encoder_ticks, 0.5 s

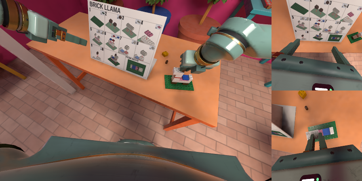R joints 119 51 -103 129 -138 93 54, 513 -193 132, 41 0 -91, 0 -100 0, 15. L joints 59 66 -15 131 -131 98 -10, 519 273 251, 61 -35 -71, -50 -86 0, 110. Torso joints 181. Base. Camera 205 6 453, 47 4 -88, 9 -100 0
3396,2628,876,3519,475,3106,2659,15,2717,2802,1873,3538,554,3167,1936,110,181,0,0,2048

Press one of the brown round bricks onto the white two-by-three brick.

3390,2630,874,3522,463,3100,2666,0,2718,2801,1872,3537,553,3168,1936,110,181,0,0,2048
